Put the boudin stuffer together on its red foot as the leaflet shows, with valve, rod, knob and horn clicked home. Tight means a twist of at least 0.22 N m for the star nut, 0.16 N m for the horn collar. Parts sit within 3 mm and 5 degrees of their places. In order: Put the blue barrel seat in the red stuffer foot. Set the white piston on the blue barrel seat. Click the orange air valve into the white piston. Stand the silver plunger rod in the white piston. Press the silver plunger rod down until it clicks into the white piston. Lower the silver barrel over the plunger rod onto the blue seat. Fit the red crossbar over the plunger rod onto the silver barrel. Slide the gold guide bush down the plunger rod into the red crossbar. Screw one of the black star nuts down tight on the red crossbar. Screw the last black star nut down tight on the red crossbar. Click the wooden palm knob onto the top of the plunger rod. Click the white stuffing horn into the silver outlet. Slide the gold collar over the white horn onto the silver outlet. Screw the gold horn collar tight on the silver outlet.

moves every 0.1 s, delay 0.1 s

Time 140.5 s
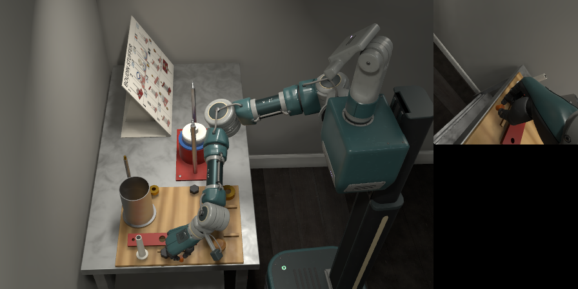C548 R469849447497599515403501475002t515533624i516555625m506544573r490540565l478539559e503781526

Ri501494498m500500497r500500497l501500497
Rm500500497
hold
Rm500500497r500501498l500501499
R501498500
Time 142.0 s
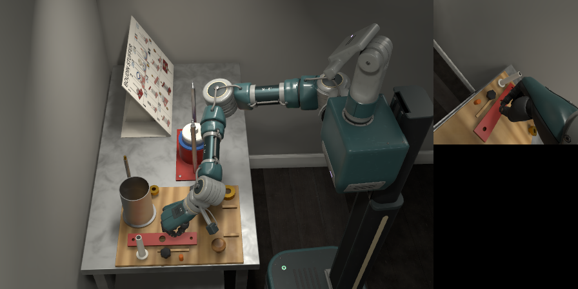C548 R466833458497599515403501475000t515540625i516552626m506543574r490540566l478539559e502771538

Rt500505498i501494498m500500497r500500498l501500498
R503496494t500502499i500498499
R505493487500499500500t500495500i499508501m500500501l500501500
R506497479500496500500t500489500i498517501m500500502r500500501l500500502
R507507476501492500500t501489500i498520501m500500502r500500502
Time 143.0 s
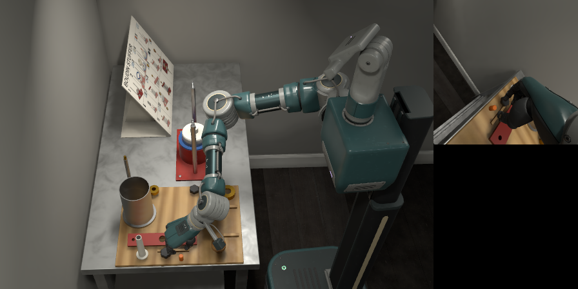C548 R469842448496599515406502466014t515526625i515567626m506543574r490540566l479539560e502776530

Re500500500
hold
hold
hold
R500508499
R500516499500499501500
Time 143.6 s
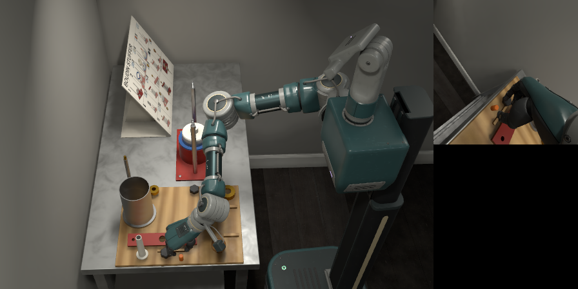C548 R469843448496599515406501467014t515526625i515567626m506543574r490540566l479539560e502776530

R501518500
R501513500
R501507500
hold
hold
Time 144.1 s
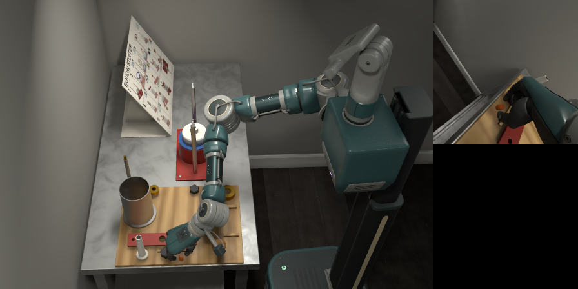C548 R469849448495599515406501466014t515526625i515567626m506543574r490540566l479539560e503780529

R501500499t500504500i500496500
Rt500506500i500494500
Rt500506500i500494500
Rt500505500i501494500
Rt500505500i501494500
Rt500505500i501494500
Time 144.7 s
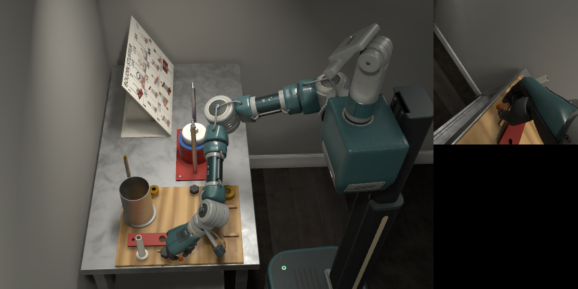C548 R469849448495599515406501466004t515533625i516560626m506543574r490540566l479539560e503780529

Rt500503499i500496499
Rt501507497i501492497m500500498r500500498l500500498
Rt501511496i501489496m500500497r500500497
Ri502490496m500500497l501500497
Rt501512497i502489497m500500497r500500497
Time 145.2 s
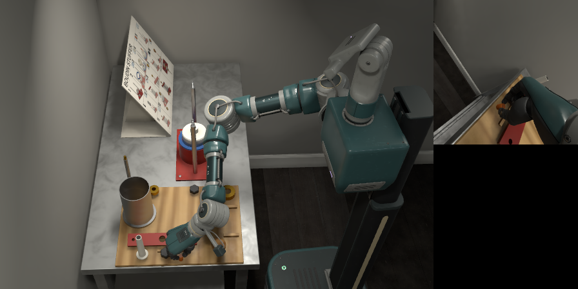C548 R469849448495599515406501466002t515534624i516558626m506543572r490540564l479539558e503780529

Rm500500497r500500497l501501497
Rm500500497r500500497
Rt501508498i501492497l500500499
Rt500503499i500497499m500500501r500500501l500499501
Rt500499500i500501500m500500502
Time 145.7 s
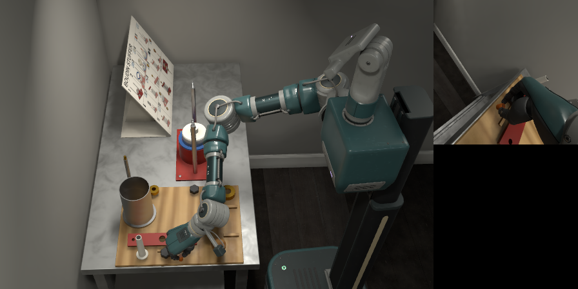C548 R469849448495599515406501466002t515534625i516558626m506543568r491540560l479540555e503780529

Rt500499500i500501500
Rt500498500i500502500
Rt500498500i500502500
Rt500495500i499506500m500500501r500500501l500500501
Rt500497499i499504499m500500502r500500502l500500502
Rt500499499m500500502
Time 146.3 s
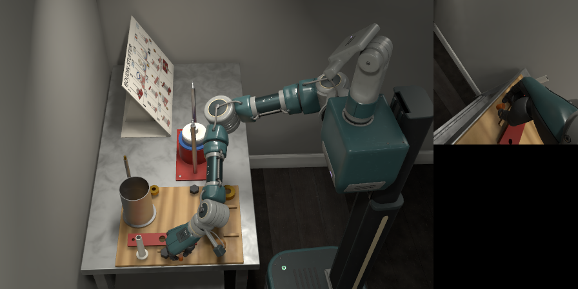C548 R469849448495599515406501466009t515529625i516563626m506544570r491540562l479539556e503780529

Rt500501500m500500502r499500502l500500502
Rm500500502r499500502
Rl500500502
Rm500500501r500500501
R501499499r500500501
R501498499t500503500i500498500
Rt500505500i500496500
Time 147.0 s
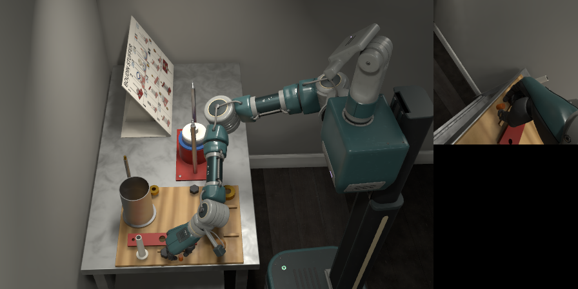C548 R469849448495599515406501466008t515530625i515564625m507544574r490540566l479539560e503780529

Rt500505500i500495500
Rt500505500i500495500
Rt500505500i501495500
Rt500503499i500497499
Rt501507497i501494497m500500499r500500498l500500498
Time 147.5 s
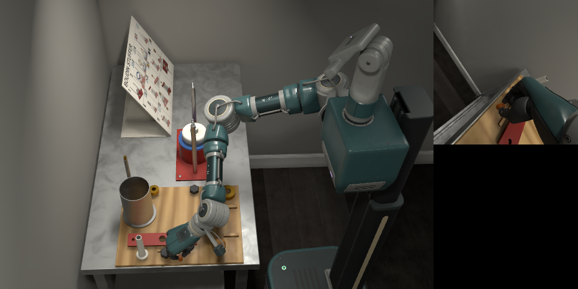C548 R469849448495599515406500466001t515535625i516559626m507544574r490540566l479539560e503779529

Rt502510496i502490496m500500497r500500497l501500497
Rt501507498i501494498r500500497
Rm500500497r500500497l501501497
Rm500500497r500500497
Rm500500497l500501498
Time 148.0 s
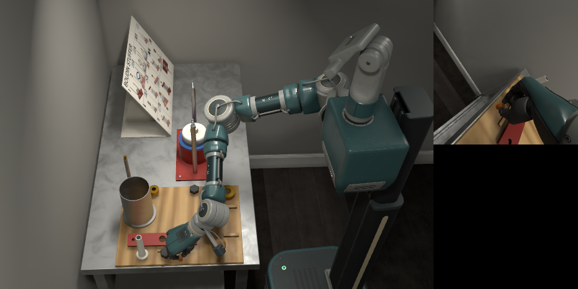C548 R469849448495599515406501466000t515536624i516559625m507544570r490540561l479540556e503779529

hold
Rm500500498r500501499l500501499
hold
Rt501505499i501496499
Rt500502500i500499500m500500501
Rt500499500i500501500r500499501l500499500
Rt500499500i500501500
Rt500498500i500502500
Rt500497500i499502500
Rt500497500i499503500
Rt500496500m500500501r500500501l500500501
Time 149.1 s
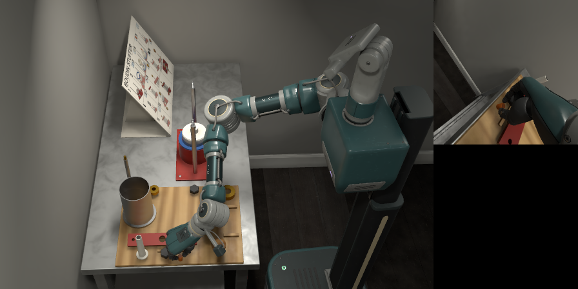C548 R469849448495599515406501466006t515533625i515562625m507544568r490540561l478540554e503779529

Ri500501500m500499503r500500502l500500503
Rm500499504
Rr500500502
Ri500501500m499500502r500500502l501500502
Rm499500502r500500502
Rm500501502r500500502
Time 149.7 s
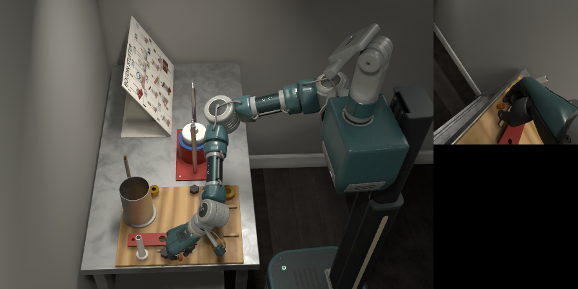C548 R469849448495599515406501466009t515530625i515564625m506543573r490540565l479540558e503779529

R501500500t500504500i500498500l500499501
Rt500506500i500496500
Ri500496500
R501500499t500505500i500495500
Rt500502500i500499500
Rt501505498i501496498m500500499r500501500
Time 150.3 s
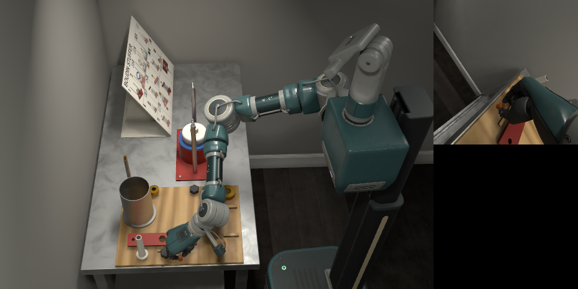C548 R469849448495599515406500466002t515535625i515560626m507544574r490540565l479539559e503780529

Rt501509497i501492497m500500497r500501498l501501498
Rt501510497i501490497r500500497
R501500499t501509497m500500497r500500497l501500497
Rt501509497m500500497r500500497l500500498
Rt501506498i501494498m500500497r500500497l500500498
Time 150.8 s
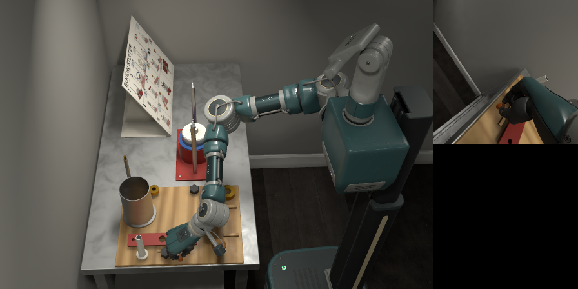C548 R469849448495599515406501466000t515536624i516559625m507544570r490540561l479540556e503780529

Rm500500497r500500497l500500498
hold
Rm500500498r500501499l500501499
hold
R501498499
R501488500
R501476503
R501468515r499501500e496480518
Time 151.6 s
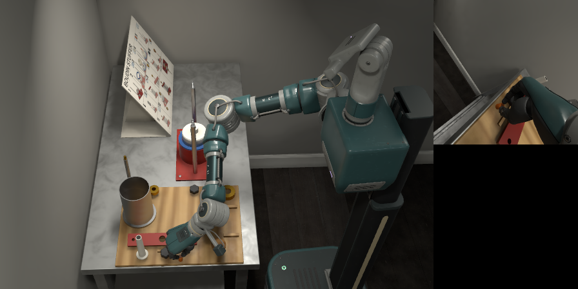C548 R469846448495599515406501466000t516541623i516555624m507544566r491541559l479541554e503777531

R502465529t500503499i500497499m500500499r499501499l500500499
R501468540t499496502i499504502m499499508r500499507l500499506
R500481529t499499502i499501502
Rt500501501
Rt500504500i500496500
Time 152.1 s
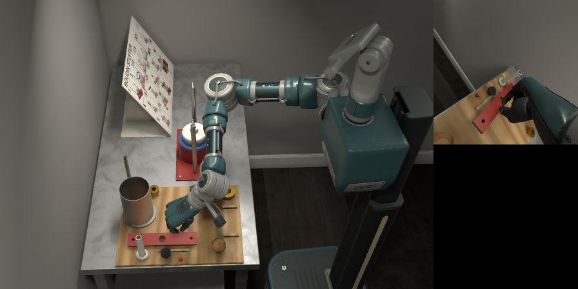C548 R469832462495599514406500466000t515539624i516557626m506543573r490540565l478539559e503770545

R501500498t500501500
R502496494500499500500t500491500i499506500
R502492486500497500500t500485500i499512500
R501497475500495500500i499512500
R500508467500494499500
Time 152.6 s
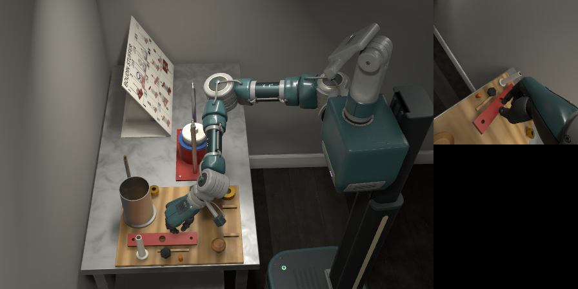C548 R469831458495599515407501463007t515531624i515562626m506543574r490540566l478540560e502769540

R499519470500495499500
R500524481e500511481
R501523491
R501517496
R501510498
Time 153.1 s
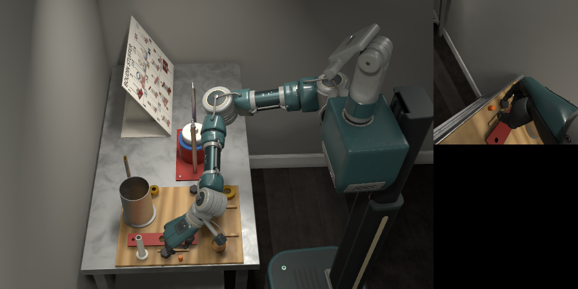C548 R468841447495599514409502458014t515526624i515567626m506543574r490540566l478540560e502775531

R501504500
hold
hold
R501500499
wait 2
R501507500
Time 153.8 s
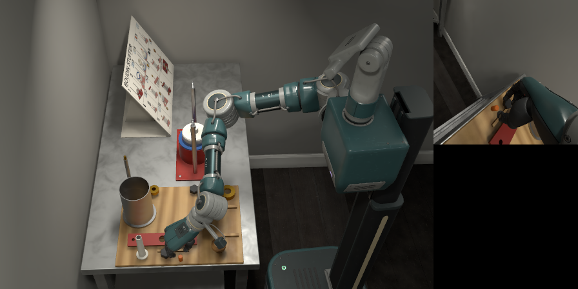C548 R468843447495599514409502458014t515526624i515567626m506543574r490540566l478540560e502776531

R500515500500500501500
R501517499
R501513499
R501507499
hold
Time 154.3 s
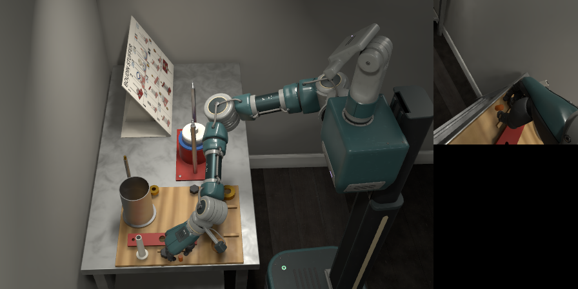C548 R468849447494599514409501458014t515526624i515567626m506543574r490540566l478540560e503780531

hold
Rt500504500i500497500
Rt500506500i500494500
Rt500506500
Rt500505500i500494500
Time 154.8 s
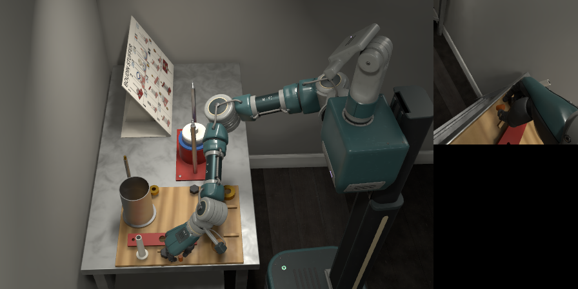C548 R468849447494599514409501458006t515532624i515562626m506543574r490540566l478540560e503780531

Rt500504500i501494500
Rt500504500i501494500
Rt500503499i500496499
Rt501507497i501493497m500500498r500500498l501500498
Rt501511496i502490496m500500497r500500497
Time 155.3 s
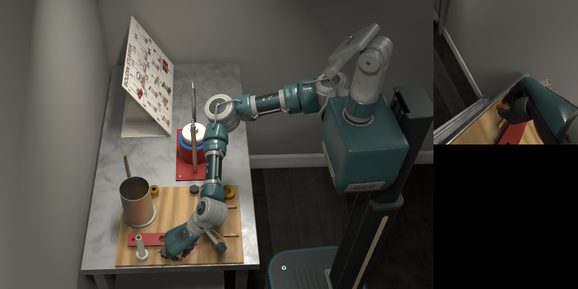C548 R468849447494599514409501458002t515534624i516558626m506543574r490540566l479540559e503780531

Rm500500497r500500497l501500497
Rm500500497r500500497
Rm500500497r500500497l500500498
Rm500500497r500500497l500500498
R501498500
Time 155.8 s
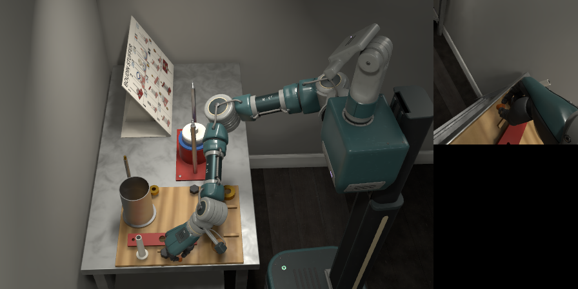C548 R468849447494599514409501458001t515534624i517557625m506544569r490540561l479540555e503780531

R501488500m500500497r500500497l500501498
R500476502e496486504
R498467514501501500500m500500497r500501498l500501498e496479516
R496465529501502500500e498477529
R493469541500503500500m500501497r499501499l500501498e502479539
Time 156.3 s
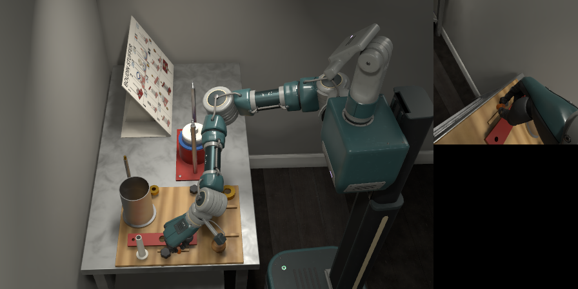C548 R467837453494599515409501459001t515534624i517557625m506544565r491541558l479541553e502772538

R491474547500503500500
R491477549500504500500t502510497r500501499
R491479549500505500500
R490480549501505500500e514484539
R490480549501506500500r499501499
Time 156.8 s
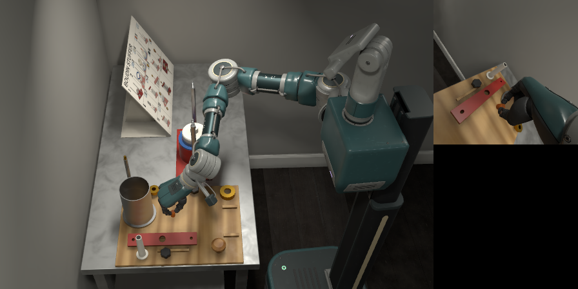C548 R462825479495599515406500466002t516534624i517557625m506545563r490542557l478542551e508764560

R491481550501506500500t500509498i500492498
R492482550500506500500t500506499i500495499r500501500
R493482551500506500500t500504499i500496499m500500502r500500502l501499501e523489534
R494481551501506500500m500500503r500500503l501499502e525487534
R497482551501506500500m500499503l500499502e526488531
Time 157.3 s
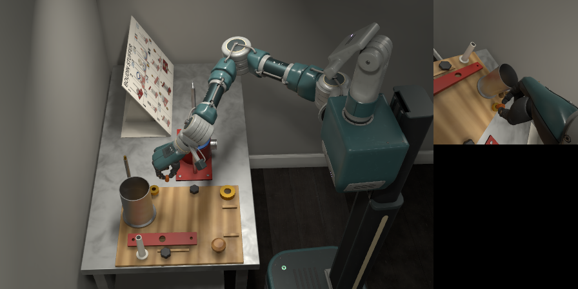C548 R458815506497599515403500477002t516534624i516558626m506545565r490542558l479541552e519757579

R499483551500506500500m500499503r500499502l500500502e528491529
R502484551500505500500
R506485551501505500500
R511487551501504500500
R516489551500503500500
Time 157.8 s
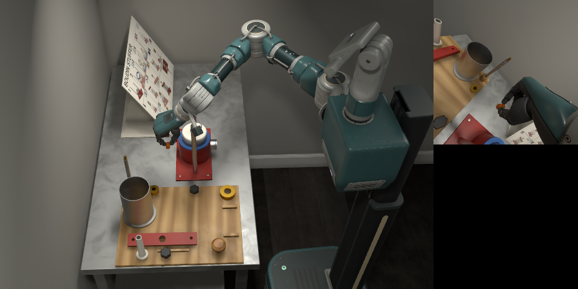C548 R459807534498599516401501486002t516534624i516558626m506543567r490541560l478541554e536754595

R521494550500502500500
R526498548501502500500
R529504544
R530509539
R526514531
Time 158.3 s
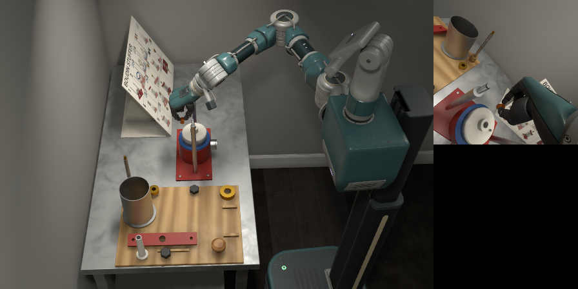C548 R472808559498599516401500488002t516534624i516558626m506543567r490541560l478541554e561753606

R521516523
R512518513
R505516505
R501510500t499505499l501499500
hold
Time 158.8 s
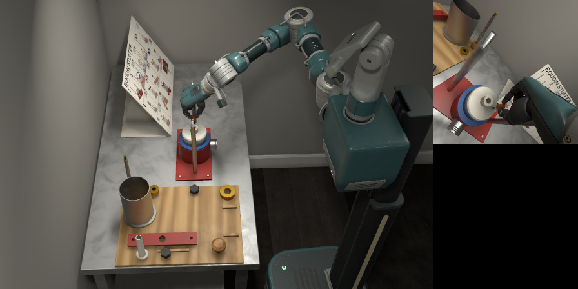C548 R478816566499599516401501488002t516534624i516558626m506543568r490541560l478541554e569753608

hold
hold
hold
R501502499499500495500
R500505499499500491500
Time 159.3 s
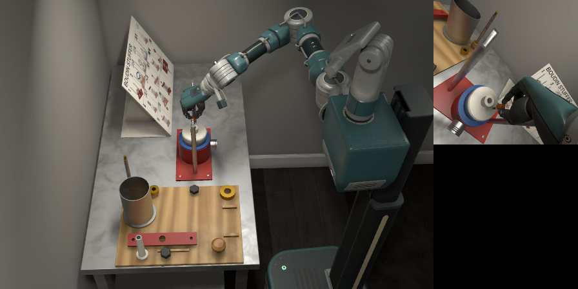C548 R478816566501599516401503488001t515534625i516558626m506543568r490541560l479540554e568754608

R500506498499500491500
R501505498499500494500
R502504499
R502504499
hold
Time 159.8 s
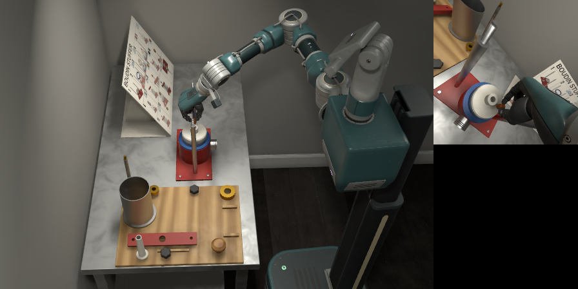C548 R478819565510598514401512488001t515534625i516558626m506543568r490541560l479540554e565754607

hold
Rt500506498i501494498
Rm500501499r500501499l500501500
Rt501508498i501493498m500501498r500501498l500501499
Rt501509497i501492497m500501498l500501498
Rt501510497i501491497m500500497r500501498
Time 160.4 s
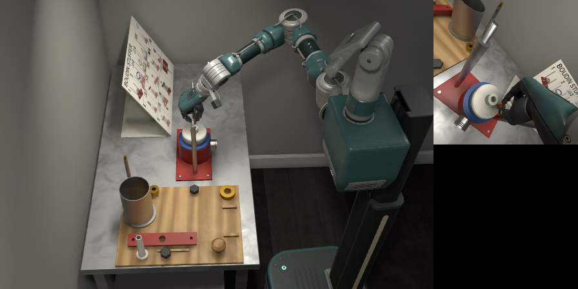C548 R478819565510598514401512488001t515535624i516557626m506545566r490542559l478541553e565754607

Rr500501498l500501498
R501501499t501512496i502489496m500500498
R501503499t502517494i503484494
R501506499t502518493i503483493
R502508499
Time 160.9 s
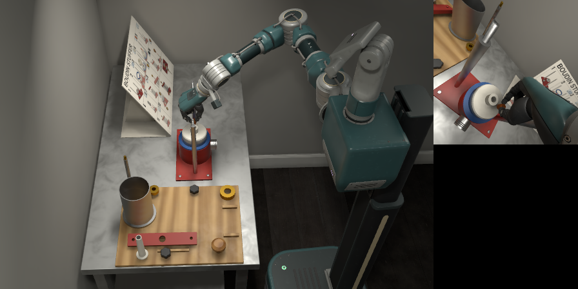C548 R478820565510598514401512488000t515535624i516556625m506545563r490543557l478542551e564754607

R503510499r499500499
hold
hold
hold
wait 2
R501509501t503519493
